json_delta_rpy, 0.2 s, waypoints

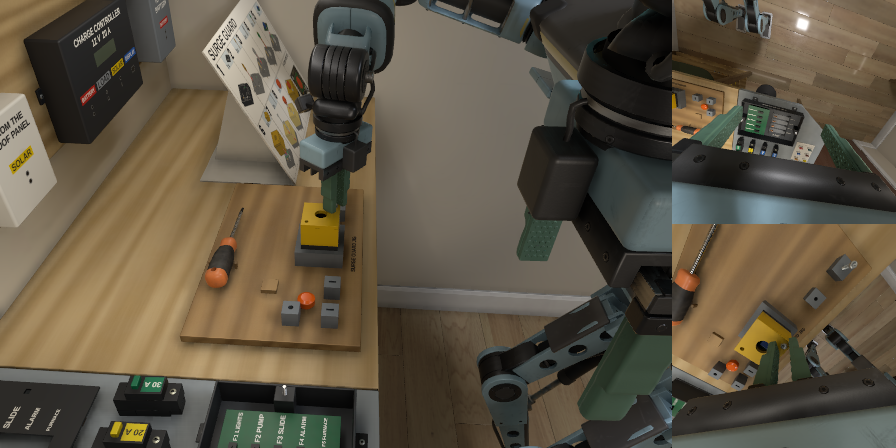R 465 -96 106, 0 0 -100, -64 -77 0, 16. L 327 351 351, 0 0 -100, 0 100 0, 110. Base. Camera 468 561 578, -1 -79 -62, -100 -1 2

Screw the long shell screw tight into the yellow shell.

{"right": {"position": {"x": 0.3, "y": -0.1, "z": 0.3}, "rotation": {"roll": -0.1, "pitch": 0.4, "yaw": 29.0}}, "left": {"position": {"x": 0.1, "y": -0.1, "z": -0.1}}, "base": {"forward": 0.0, "left": -0.2, "turn_left": 0.0}}
